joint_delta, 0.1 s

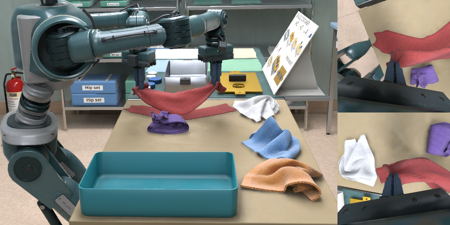R joints 98 15 -97 69 -82 88 -46, 546 -64 122, 0 -1 -100, -99 -17 0, 3. L joints 89 20 -86 123 91 -94 148, 300 19 106, 0 0 -100, 70 -71 0, 3. Torso joints 363. Base. Camera 8 -1675 576, 21 92 -32, 97 -23 -3

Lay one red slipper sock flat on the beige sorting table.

R482484494484489483501497 L485521485511477510489497 B500500500
